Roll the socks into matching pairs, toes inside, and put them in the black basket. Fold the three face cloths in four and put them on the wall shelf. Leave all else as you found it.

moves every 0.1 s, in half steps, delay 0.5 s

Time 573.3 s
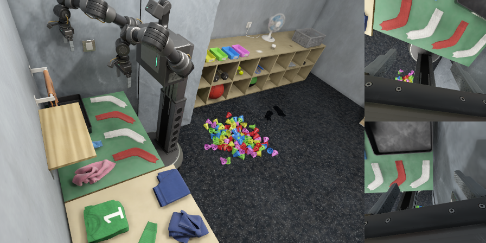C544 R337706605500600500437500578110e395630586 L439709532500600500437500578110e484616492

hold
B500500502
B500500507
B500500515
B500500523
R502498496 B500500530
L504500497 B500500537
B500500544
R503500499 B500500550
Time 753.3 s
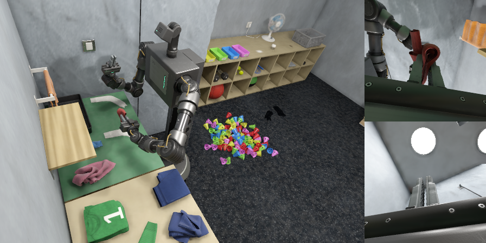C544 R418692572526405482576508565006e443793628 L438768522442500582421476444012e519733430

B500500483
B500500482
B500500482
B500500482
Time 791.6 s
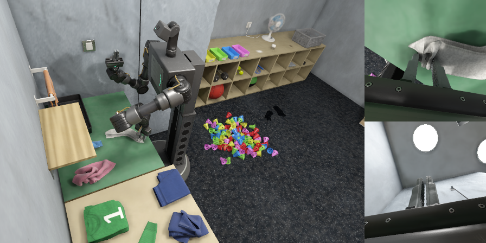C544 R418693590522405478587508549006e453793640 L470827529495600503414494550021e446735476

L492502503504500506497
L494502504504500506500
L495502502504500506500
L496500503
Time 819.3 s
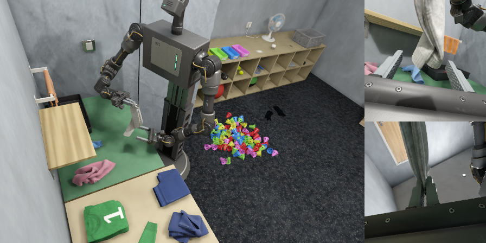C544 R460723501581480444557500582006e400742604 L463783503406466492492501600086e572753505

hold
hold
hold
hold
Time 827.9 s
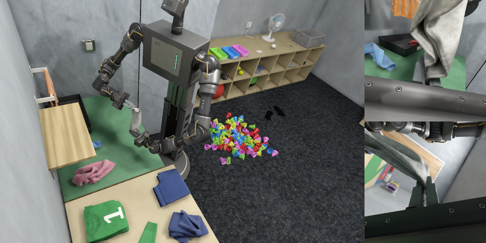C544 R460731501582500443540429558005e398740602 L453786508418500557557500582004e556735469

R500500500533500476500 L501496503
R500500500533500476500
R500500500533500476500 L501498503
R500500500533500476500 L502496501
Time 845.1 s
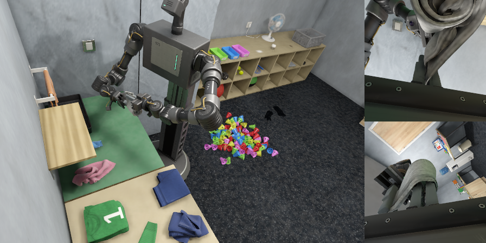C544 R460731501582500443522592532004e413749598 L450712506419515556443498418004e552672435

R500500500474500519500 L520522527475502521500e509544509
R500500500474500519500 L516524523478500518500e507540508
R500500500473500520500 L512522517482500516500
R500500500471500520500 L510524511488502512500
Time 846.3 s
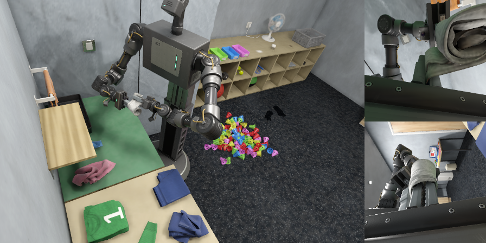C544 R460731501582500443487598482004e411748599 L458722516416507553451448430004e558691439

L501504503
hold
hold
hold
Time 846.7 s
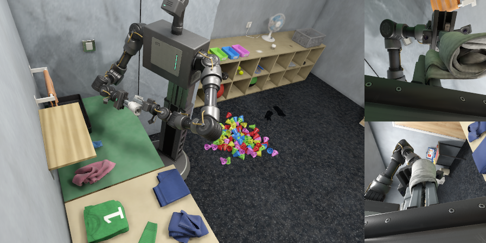C544 R460731501582500443476591466004e411748598 L458727516416506553453445431004e558695441

hold
hold
hold
hold
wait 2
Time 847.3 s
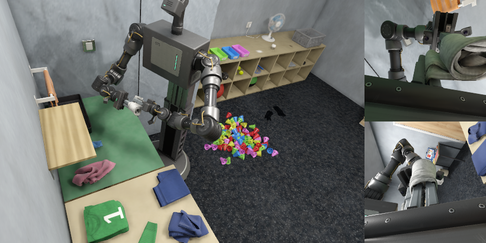C544 R460731501582500443475590464004e411748599 L458727517416506553453444432004e558696441

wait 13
L500502500502500501510
R500498500497500501500 L500502500503500499500
R500498500496500503500 L500504500
R500498500494500504500 L500506500501500498500
R500500500489500508500 L501516503504502500500
R500500500484500510500 L503524504507502499500
R500500500481500513500 L502532501507502499500
R500500500477500516500 L502536501506502501500
R500500500477500516500 L503540499508504502500e493524510
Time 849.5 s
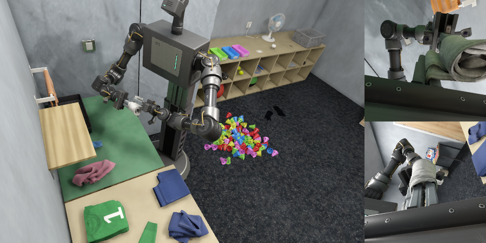C544 R460731501582500443474589463004e411748599 L458728517416506553453445431004e558696441

R500498500478500514500 L503538499508504502500
R500498500483500512500 L504532497506502501500
R500500500489500508500 L507522494504502500503
R502500501494500504500 L524512487505500498503
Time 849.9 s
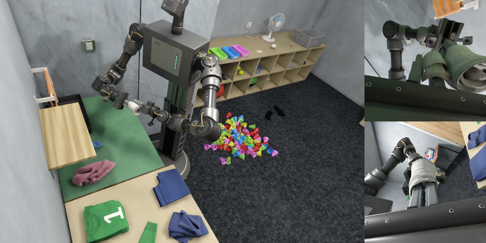C544 R460731501582500443469584455004e410748599 L459732517416504555452448430014e558699442

R502500501 L539506478
L556502471504500497500
L561500464503500499509
L554494461504500497500
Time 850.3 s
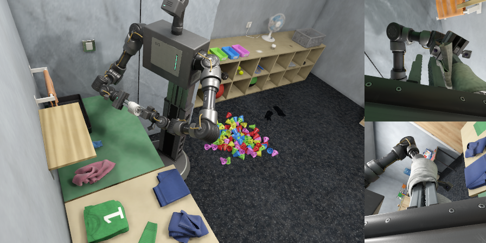C544 R460731501582500443461573444004e409748599 L459740517418501557451451428014e558704444

L543488460504500497517e562476500
L534478461504502497500e555472499
L526472459506500496521
L505464456506500496500
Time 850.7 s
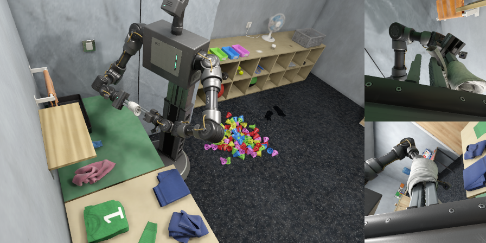C544 R460731501582500443460571442004e409748599 L466741513418500557450453427017e565703444

L486464454506500496528
L472466456
L469474461503500499500
L480486477
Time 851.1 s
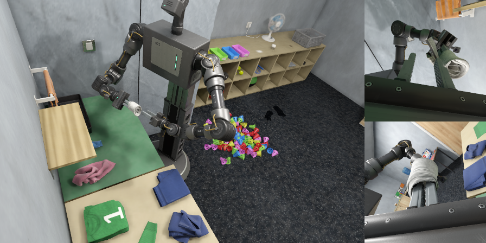C544 R460731501582500443460571442004e409747599 L475739505418500557449456426038e577698444

hold
hold
hold
hold
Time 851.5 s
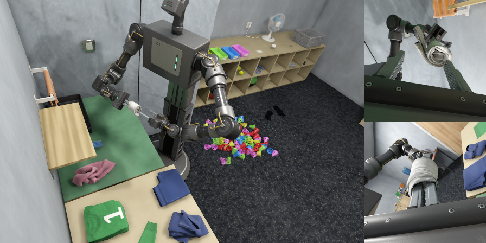C544 R460731501582500443460571442004e409747599 L474732496418500557448460425080e580692442

hold
hold
hold
hold
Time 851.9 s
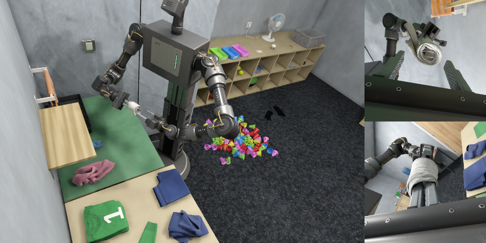C544 R460731501582500443460571442004e409747599 L472731493418500557448461424080e579691441

hold
hold
hold
hold
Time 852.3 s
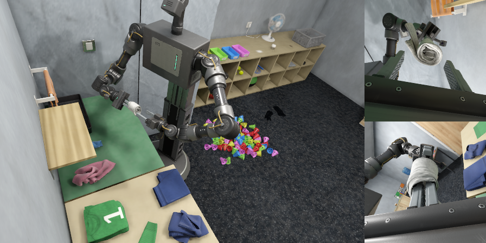C544 R460731501582500443460571442004e409747599 L472731493418500557448461424080e579691441

hold
hold
hold
hold
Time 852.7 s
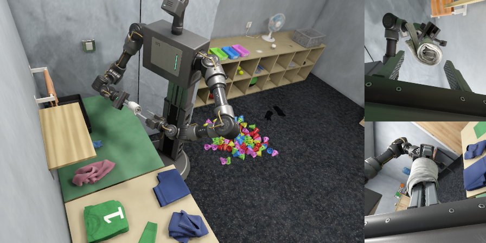C544 R460731501582500443460571442004e409747599 L472731493418500557448461424080e579691441

hold
hold
hold
L495498506511500492513
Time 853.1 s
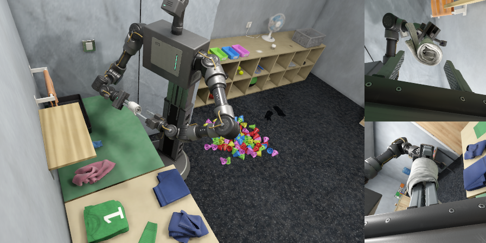C544 R460731501582500443460571442004e409747599 L472731493418500557448461424080e579691441

L488498512519500487520
L481498518519500487500
L475500519513500491500
L469498523507500494500e464508497
L466500526
L470500521
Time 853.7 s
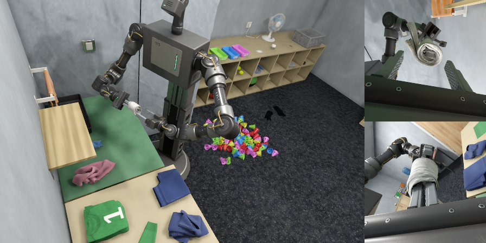C544 R460731501582500443460571442004e409747599 L471730494418500557447466423090e579691441

L475500515500500500478
L485498508
L495500502500500500460
L499500497500500500460
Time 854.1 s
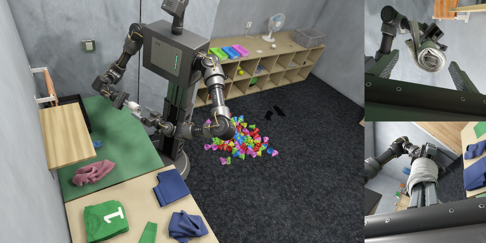C544 R460731501582500443460571442004e409747599 L466730498418500557445475420100e574693441

L500500496500500500460
L499498497500500500490
L498498499500500500490
L498498499500500500490
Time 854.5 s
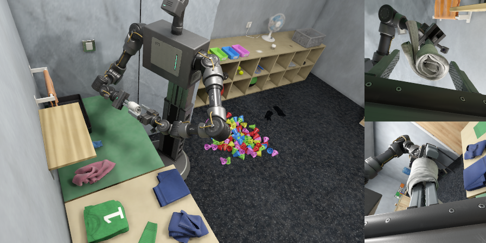C544 R460731501582500443460571442004e409747599 L461730501418500557445476420091e569695441

L498500499500500500490
L500500500500500500490
L500500500500500500490
L500500500500500500490
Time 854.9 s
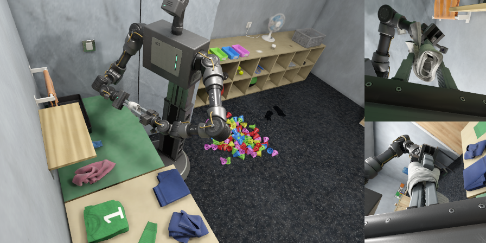C544 R460731501582500443460571442004e409747599 L461730500418500557445476420046e569695441

L500498500500500500490
L496498503500500500490
L496498503500500500490
L497500501500500500490
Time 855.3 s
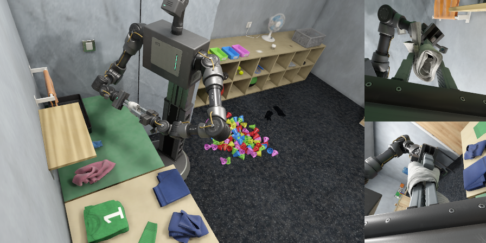C544 R460731501582500443460571442004e409747599 L461730500418500557445476420042e568695441

L498498504500500500490
L498500504500500500490
L498498504500500500490
L497500505500500500492
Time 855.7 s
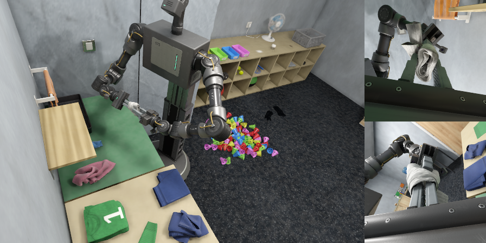C544 R460731501582500443460571442004e409747599 L461730499418500557445476420025e569694441

L497500505500500500491
L497500505500500500493
L497498505500502500493
L497498505499502502493
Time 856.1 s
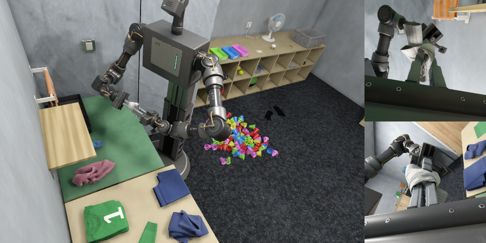C544 R460731501582500443460571442004e409747599 L461730499418500557445476420017e569694441

L497500505
hold
L497500505500500500500
hold
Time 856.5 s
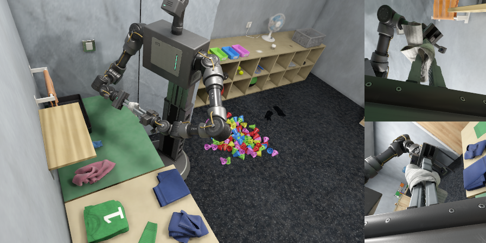C544 R460731501583500444460570441004e409747599 L461730499417500556445476420014e569695441

hold
hold
hold
hold
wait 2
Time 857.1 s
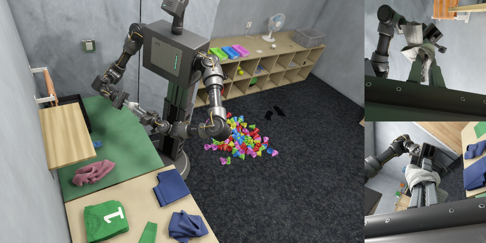C544 R460731501583500443460570441004e409747599 L461730499418500557445476420014e569695441

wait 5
R502500496500502500510 L500500504
R502500496500502500504 L501500503
hold
R503498499
R500498500 L501498503
R497498501 L504498502
R495500502 L505500498
R491500505 L506500496
R489500506 L509500495
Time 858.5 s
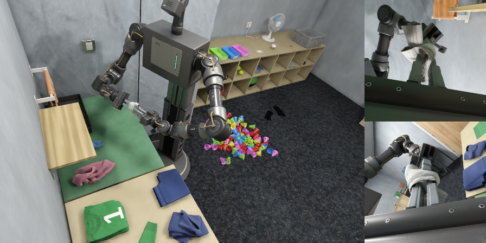C544 R460731501582500443460570442008e409747599 L462730499418500557445476420013e569695441

R485500508 L510500493
R484500510 L512500493
R482500511 L513500491
R484500510 L513500491
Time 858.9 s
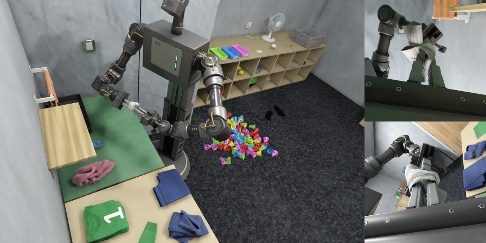C544 R460731501582500443460570442007e409747600 L462730499418500557445476420013e570694441

R486500511 L513500491
R486502511 L513500491
R483502512 L512500493
R483500512 L513500491
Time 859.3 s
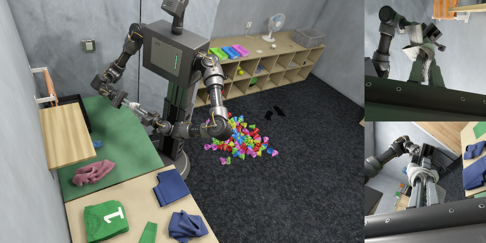C544 R458731502582500443460570442007e408747601 L463730498418500557445476420013e571694441

R483498512 L513500491
R489500508 L510500493
hold
R500500500
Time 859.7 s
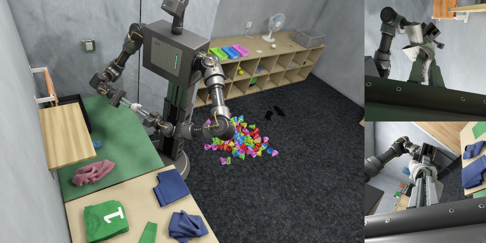C544 R454731505582500443459570442007e406746604 L466730496418500557445476420013e574693441

hold
hold
hold
hold
